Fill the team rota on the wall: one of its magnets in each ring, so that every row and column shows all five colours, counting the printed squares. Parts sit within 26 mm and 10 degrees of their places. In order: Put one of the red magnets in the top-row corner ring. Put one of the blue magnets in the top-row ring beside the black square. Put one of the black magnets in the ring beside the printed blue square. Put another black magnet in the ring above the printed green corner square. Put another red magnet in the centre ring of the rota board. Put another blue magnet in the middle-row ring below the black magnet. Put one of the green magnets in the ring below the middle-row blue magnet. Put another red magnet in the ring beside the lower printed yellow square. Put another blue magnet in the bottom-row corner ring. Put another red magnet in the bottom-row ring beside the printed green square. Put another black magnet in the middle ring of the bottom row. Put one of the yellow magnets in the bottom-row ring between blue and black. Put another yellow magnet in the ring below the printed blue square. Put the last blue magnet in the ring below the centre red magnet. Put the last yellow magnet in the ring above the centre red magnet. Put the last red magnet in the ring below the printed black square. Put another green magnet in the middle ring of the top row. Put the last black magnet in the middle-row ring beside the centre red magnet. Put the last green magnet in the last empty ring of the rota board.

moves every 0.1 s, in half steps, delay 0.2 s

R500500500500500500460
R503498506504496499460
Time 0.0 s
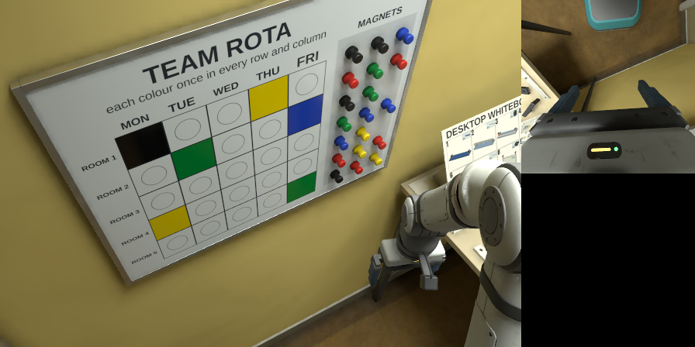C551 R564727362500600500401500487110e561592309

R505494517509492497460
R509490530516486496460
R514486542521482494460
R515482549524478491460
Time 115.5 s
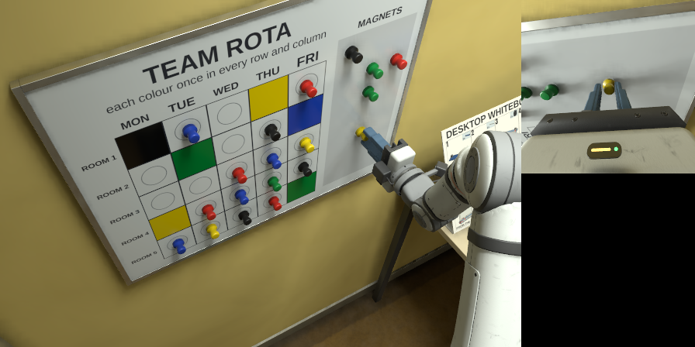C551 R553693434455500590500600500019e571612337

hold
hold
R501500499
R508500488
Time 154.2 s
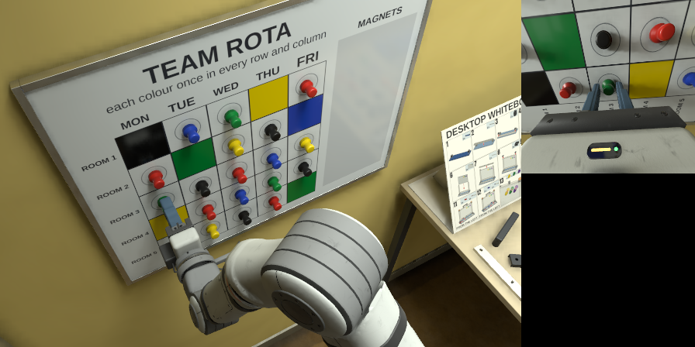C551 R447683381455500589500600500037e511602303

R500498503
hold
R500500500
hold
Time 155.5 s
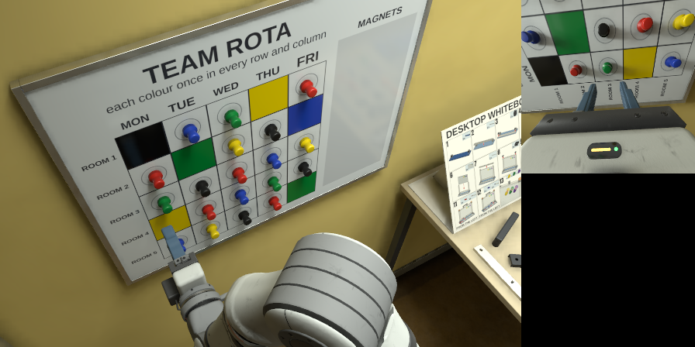C551 R451683357455500589500600500042e511598291

R502500441
R501500460
R502500482
hold
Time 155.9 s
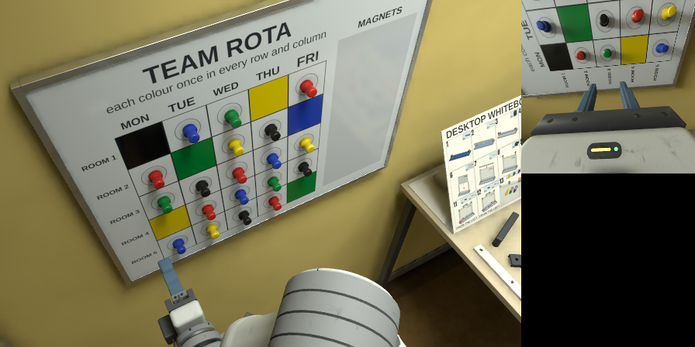C551 R451683345455500589500600500042e510597283

hold
hold
hold
hold
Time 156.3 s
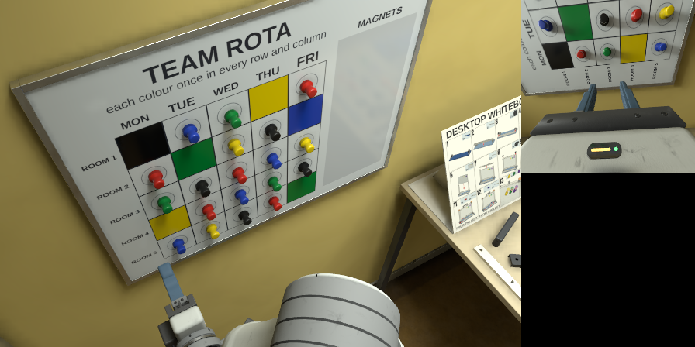C551 R451683345455500589500600500042e510597283

hold
hold
hold
hold
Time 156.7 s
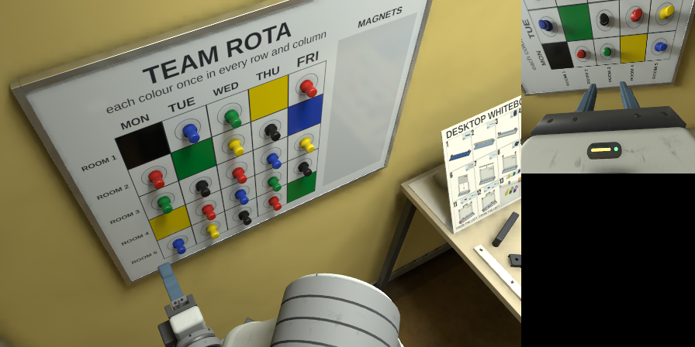C551 R451683345455500589500600500042e510597283

done
